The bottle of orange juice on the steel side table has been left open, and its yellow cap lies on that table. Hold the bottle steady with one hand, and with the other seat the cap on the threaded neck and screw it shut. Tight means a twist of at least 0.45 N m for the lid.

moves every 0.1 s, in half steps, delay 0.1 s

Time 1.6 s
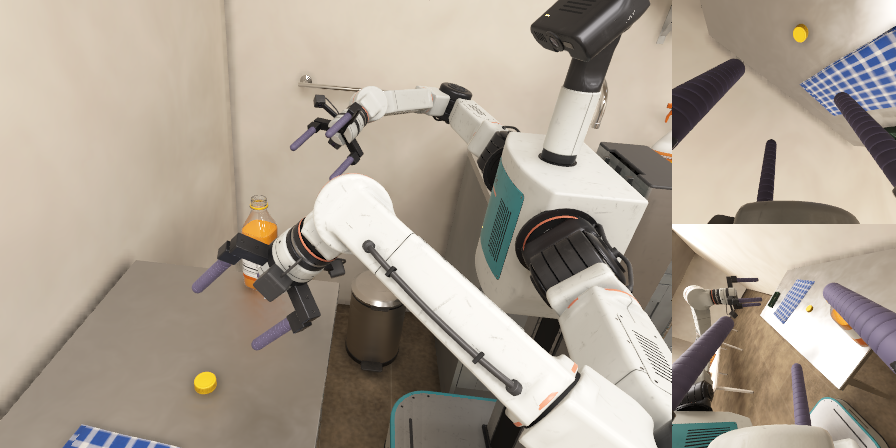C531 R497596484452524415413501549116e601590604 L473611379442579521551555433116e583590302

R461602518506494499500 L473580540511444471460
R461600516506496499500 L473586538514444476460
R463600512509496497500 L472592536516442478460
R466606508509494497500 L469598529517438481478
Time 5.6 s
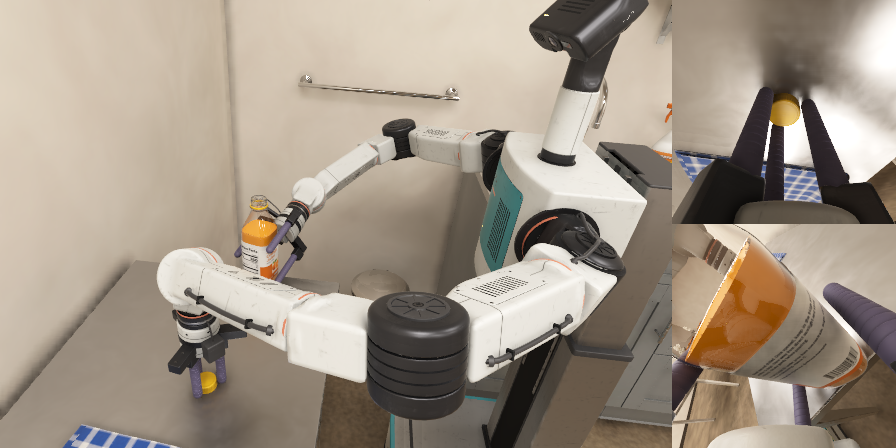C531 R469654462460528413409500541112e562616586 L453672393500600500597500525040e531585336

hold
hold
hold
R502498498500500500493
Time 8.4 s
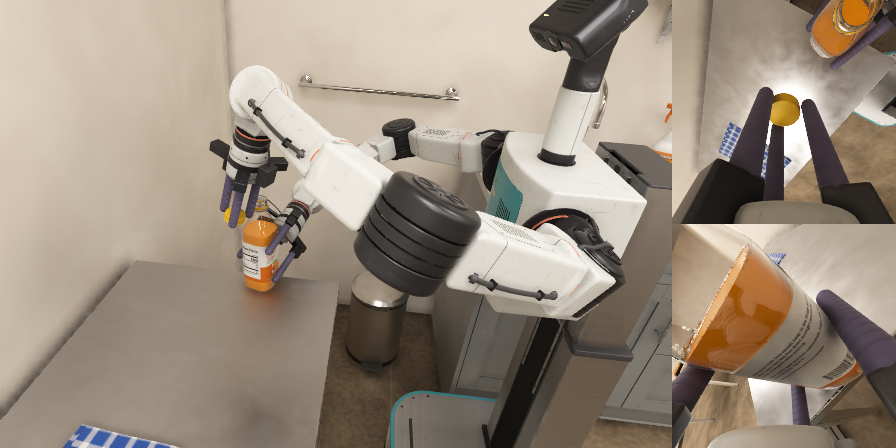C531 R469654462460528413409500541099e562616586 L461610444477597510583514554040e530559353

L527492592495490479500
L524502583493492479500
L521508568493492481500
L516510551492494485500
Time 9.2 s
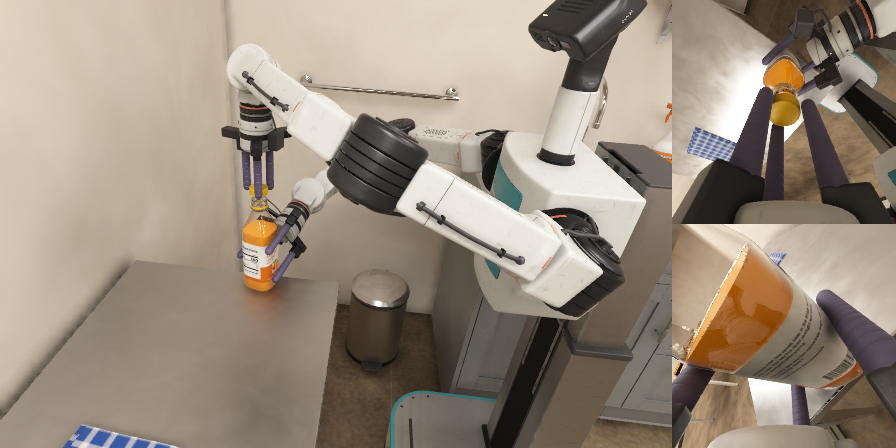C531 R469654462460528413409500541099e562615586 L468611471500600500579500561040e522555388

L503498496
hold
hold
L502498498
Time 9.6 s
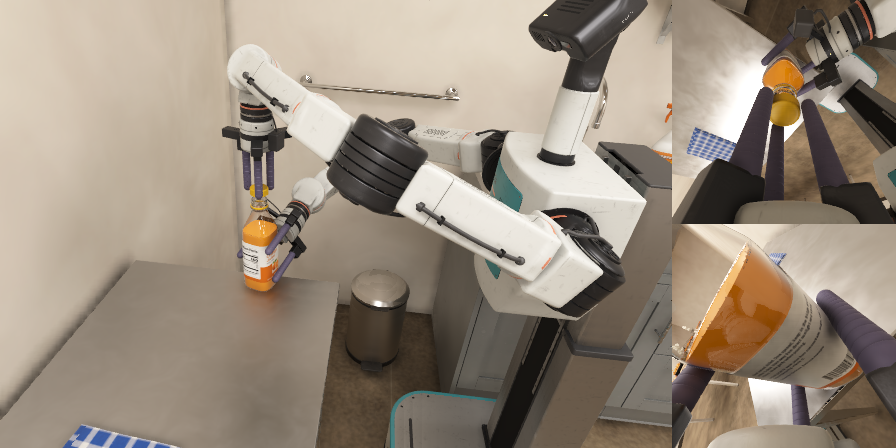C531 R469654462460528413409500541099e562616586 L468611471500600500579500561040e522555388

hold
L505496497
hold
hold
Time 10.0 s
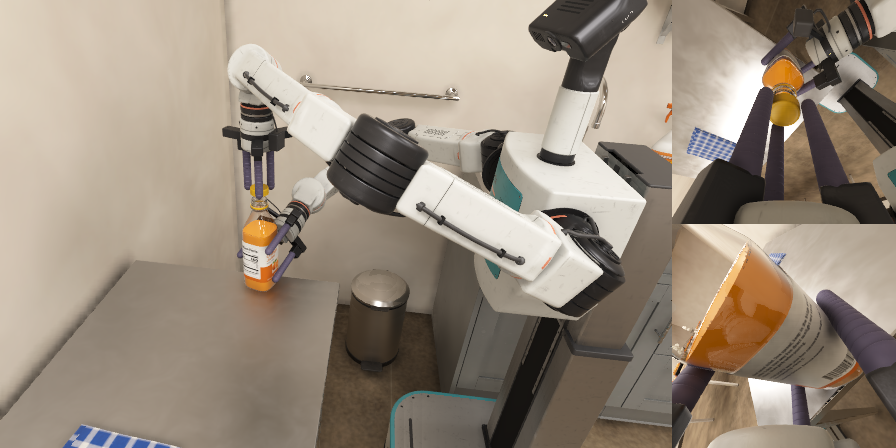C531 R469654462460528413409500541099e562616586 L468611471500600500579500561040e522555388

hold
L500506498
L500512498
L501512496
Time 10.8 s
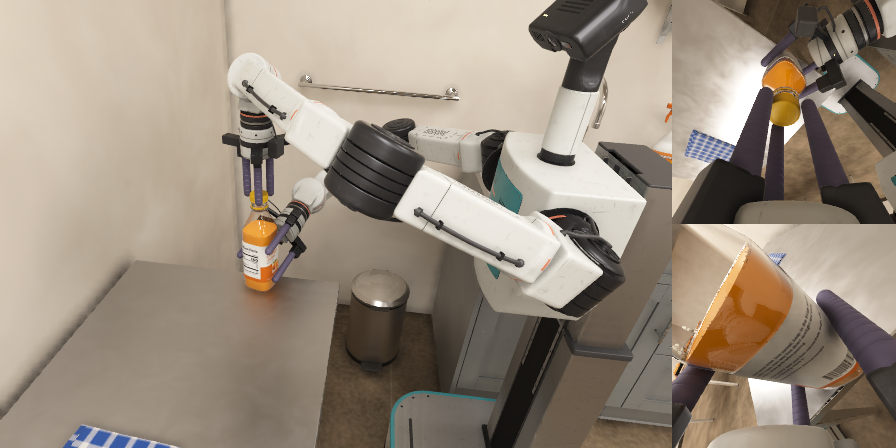C531 R469654462460528413409500541099e562616586 L468615471500600500579500561040e521557387

hold
hold
hold
L503502496500510500500
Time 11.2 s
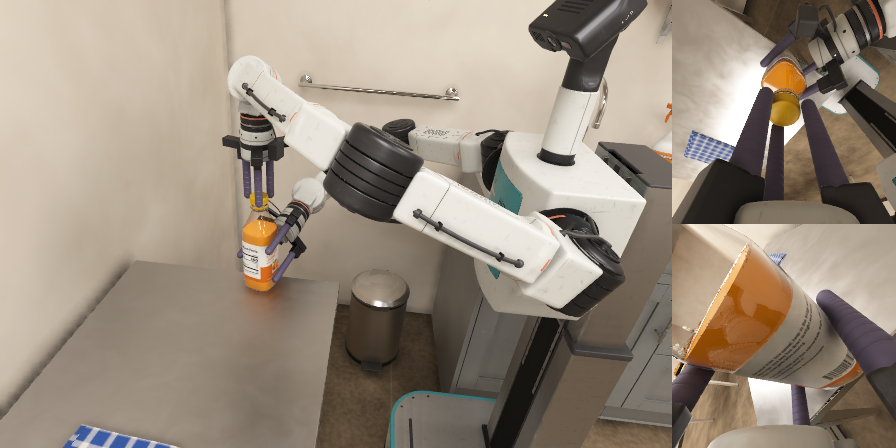C531 R469654462460528413409500541100e562616586 L468616471500600500579500561040e521558387

L502506498500522500500
L502504498500544500500
L503504496500568500500
L503504496500580500500
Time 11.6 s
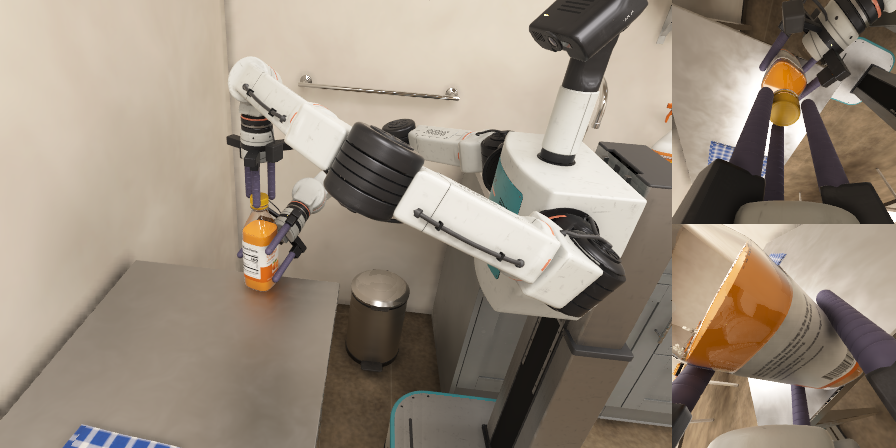C531 R469654462460528413409500541099e562616586 L468616471500600500592500539040e521558387

L503504496500582500500
L503504496500582500500
L503504496500582500500
L503504496500582500500
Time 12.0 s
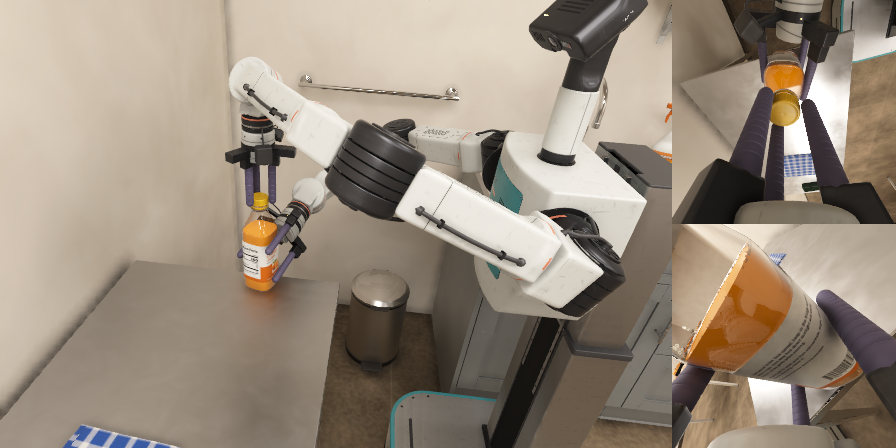C531 R469654462460528413409500541099e562616586 L468617471500600500598500479040e521557387

L503504496500582498500
L503504496500582498500
L501504496500580500500
L501504496500580500500
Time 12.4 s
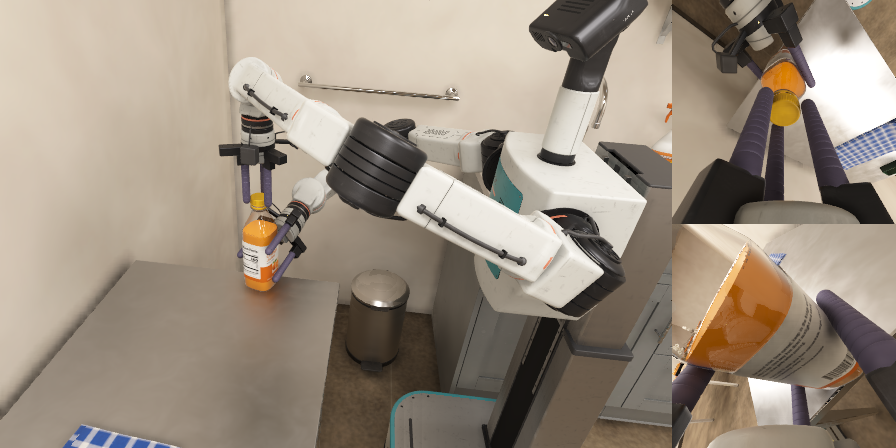C531 R469654462460528413409500541099e562616586 L468617471500600500567500426040e521556387

L501504496500580500500
L501504496500580500500
L501504496500580500500
L501504496500582500500
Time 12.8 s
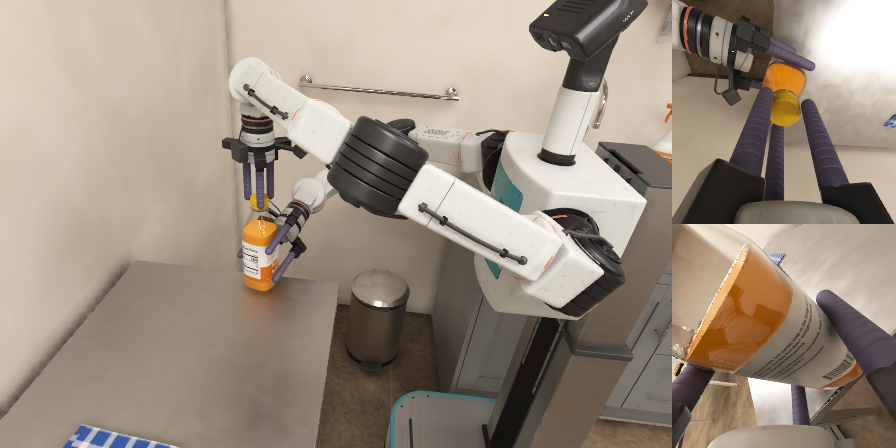C531 R469654462460528413409500542099e562616586 L468617470500600500513500401040e522556387

L501504496500580500500
L501504496500580500500
L501504496500580500500
L501504496500580500500
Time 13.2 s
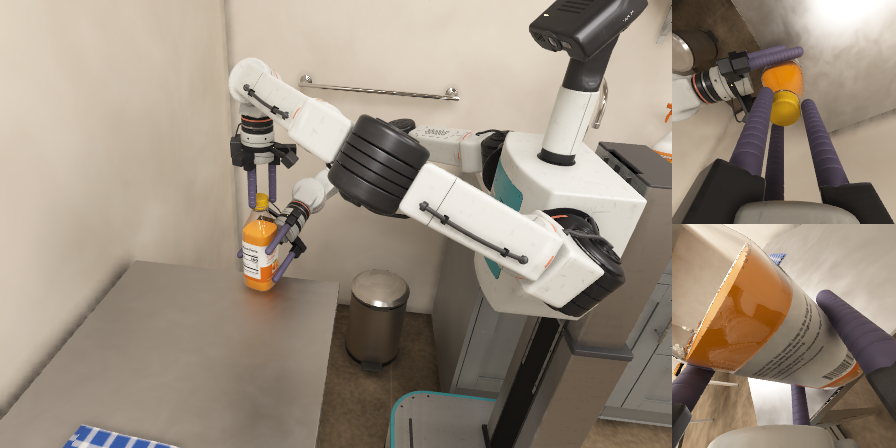C531 R469654462460528413409500542099e562616586 L468617470499600500454500411040e522555387

L501504496500580500500
L501504496500580500500
L501504496500580500500
L500504498500580500500
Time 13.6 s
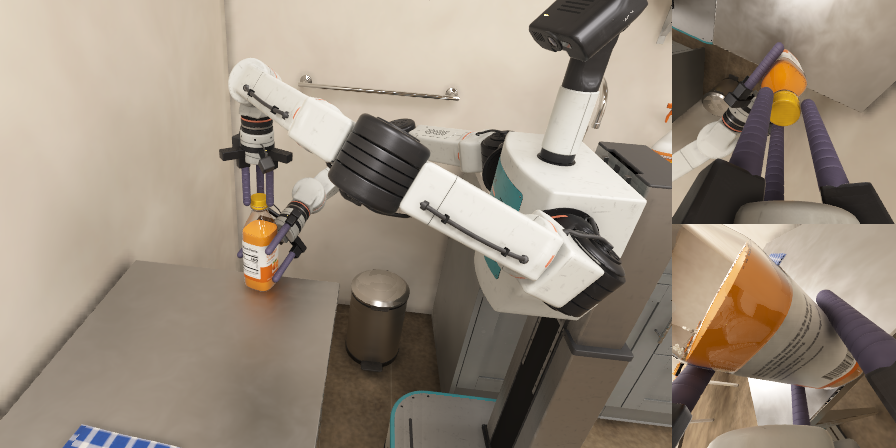C531 R469654462460528413409500542099e562616586 L468617470500600500412500453040e522555387

L502504498500580500500
L502504498500580500500
L503504496500580500500
L503504496500580500500
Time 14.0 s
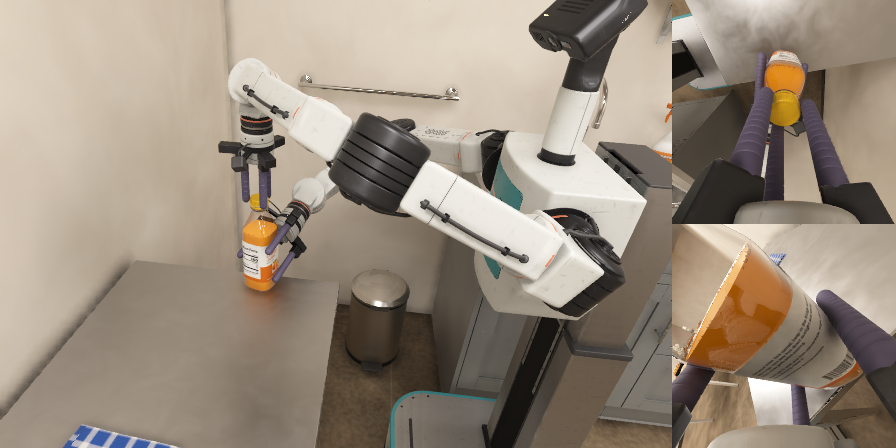C531 R469654462460528413409500542099e562616586 L468617470500600500401500512040e522554387

L502504498500580500500
L502504498500580500500
L503504496500582500500
L503504496500582500500
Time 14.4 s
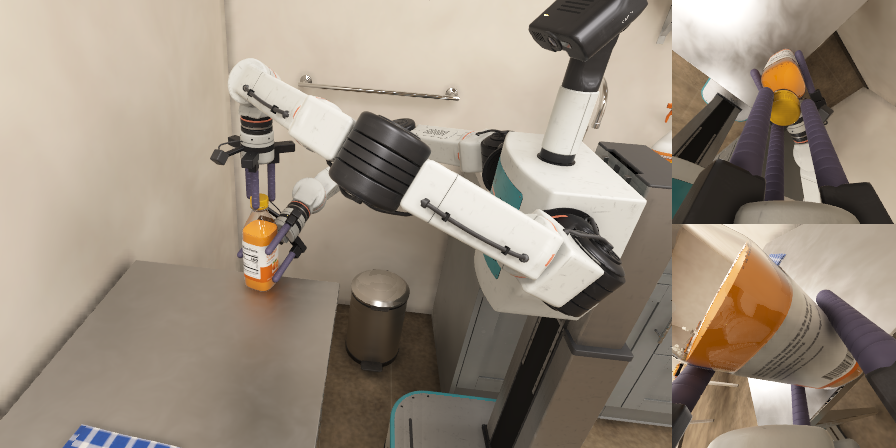C531 R469654462459528413409500542099e562616586 L468617471500600500425500566040e522554388

L501504496500580500500
L501504496500578500500
L501504496500570500500
L503504496500560500500
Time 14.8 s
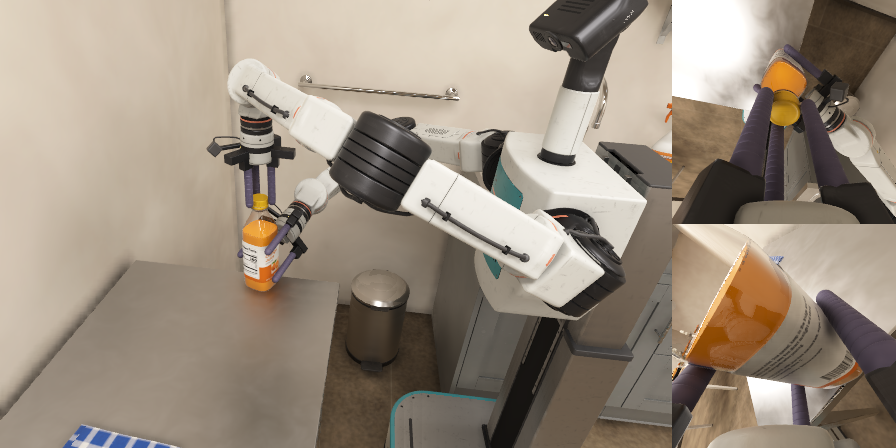C531 R469654462458528414410500544099e562614586 L468617470500600500464500593040e522554388

L500504498500544502500
hold
L502504498500514500500
hold
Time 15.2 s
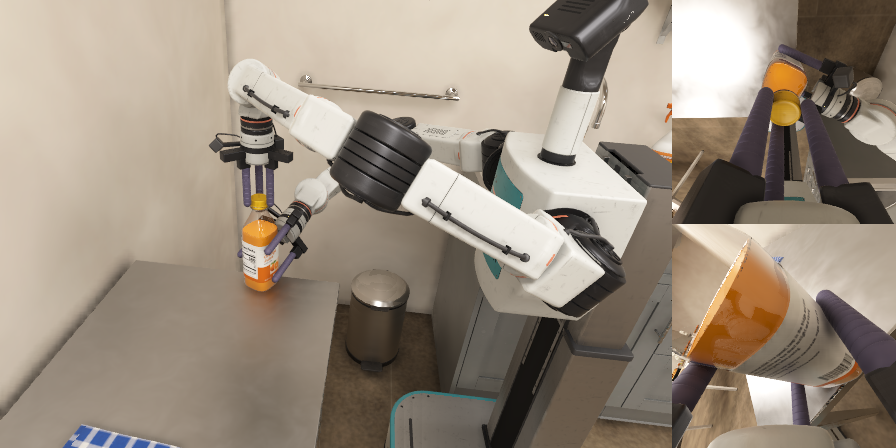C531 R468654462458528414410500544099e562615586 L468617470500600500490500599040e523554388

hold
R502498498500494500517 L502504498500506500532
hold
hold
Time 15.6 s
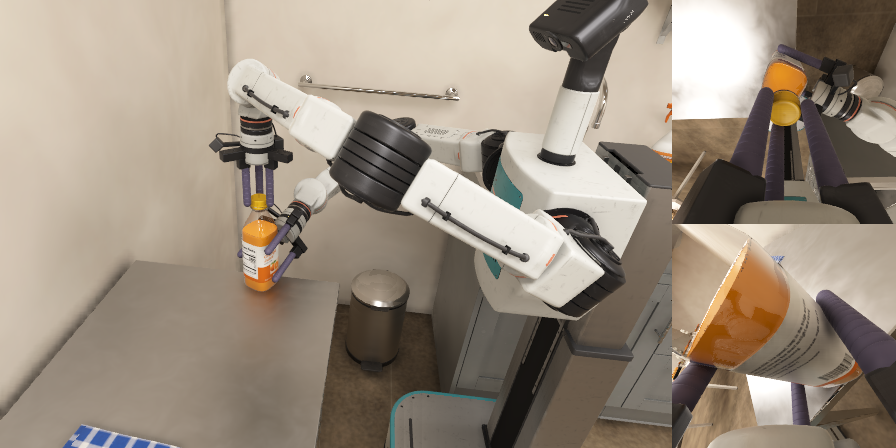C531 R468654463458528414410500544099e562615586 L468617470500600500491500600039e523554388

hold
hold
hold
R506498499 L505490497
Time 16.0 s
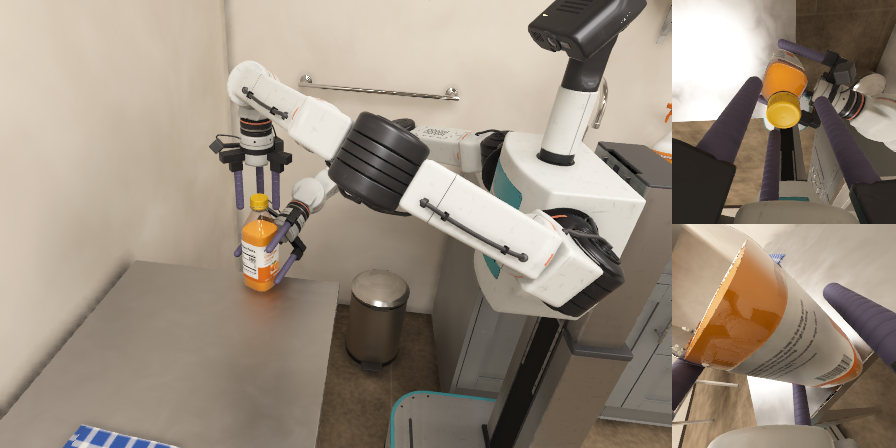C531 R468654463460528413409500542116e563616586 L468618470500600500493500600072e522554388

R509498508 L505478497
R514498525 L512460492503500507500
R521496542 L525444486509500516500
R528496551500500500500 L536442478514500523500
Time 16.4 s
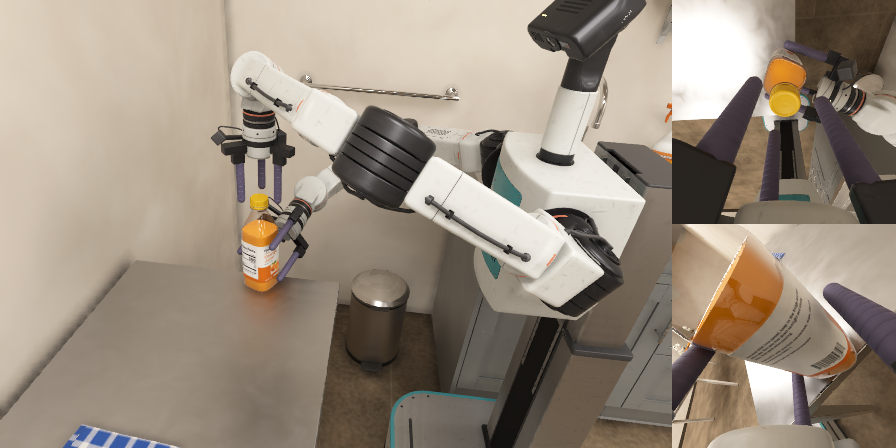C531 R470654467460528413409500542116e565616588 L469612470497600502493498600072e524552386

R531494556 L543454471516500527500
R532492562 L548470470516500527500
R531486566 L545480473514500525500
R530480564 L540486476513500520500
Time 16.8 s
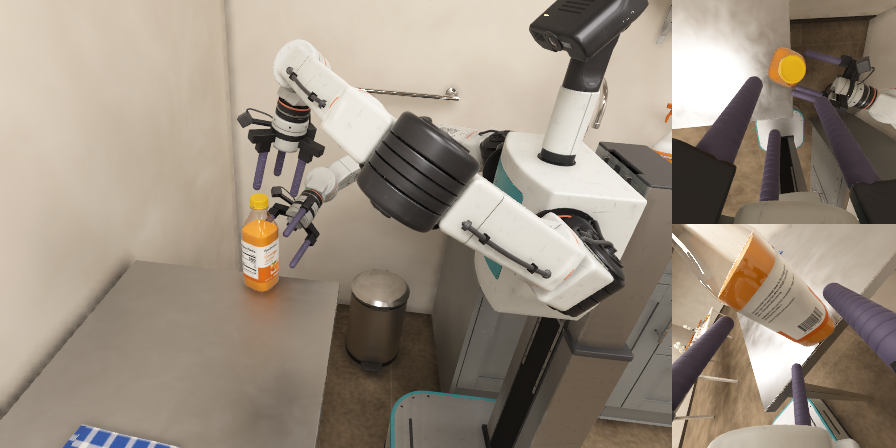C531 R477652480460528413409500542116e577616595 L479603464476596513495485599072e530548367

R527474555 L529492483508500513500
R521472542 L518496489505500507500
R514478527 L507498495
R508486512
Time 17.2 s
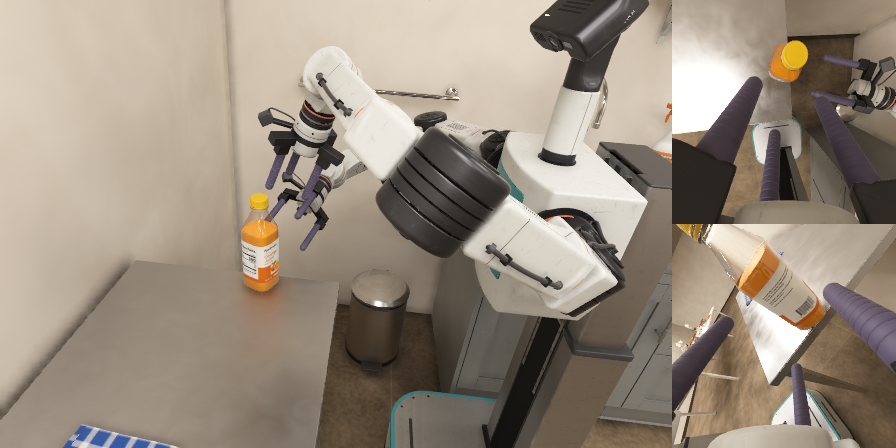C531 R482647492460528413409500542116e588612600 L484602461467593519497479598072e535548356

R504494503
hold
hold
hold
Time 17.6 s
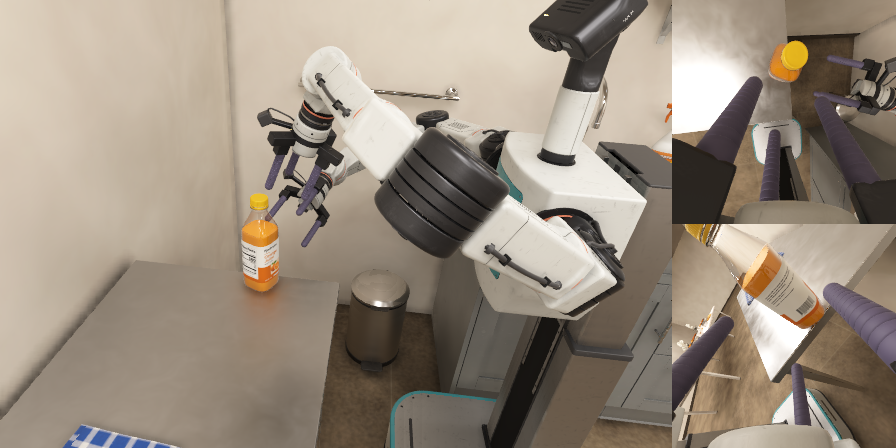C531 R483646493460528413409500542116e590611600 L484602461468593519497479598072e535549355

hold
hold
hold
hold
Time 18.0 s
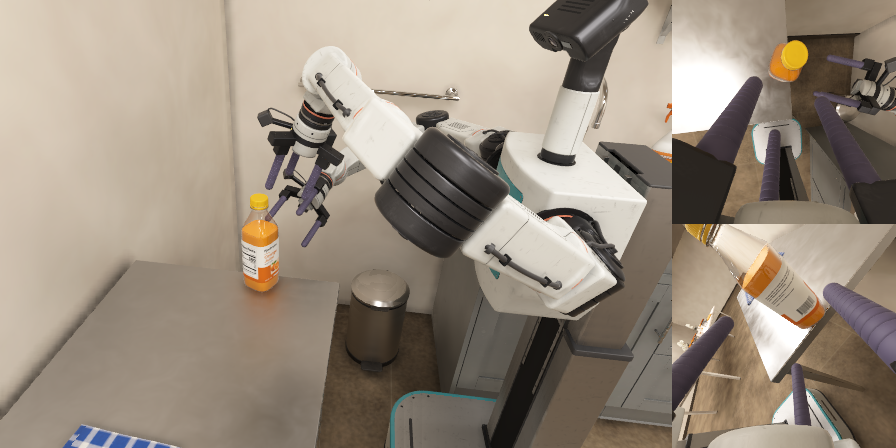C531 R483646493460528413409500542116e590611600 L484602461468593519497479598072e535549356

hold
hold
hold
hold
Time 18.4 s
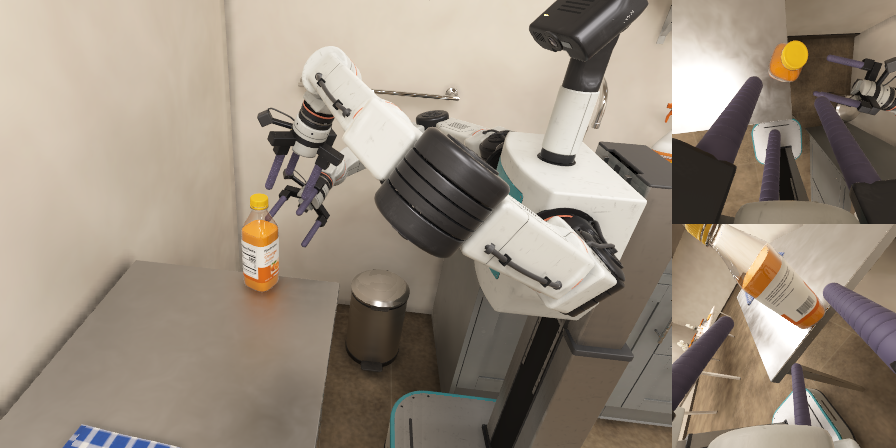C531 R483646493460528413409500542116e590611600 L484602461468593519497479598072e535549356

done
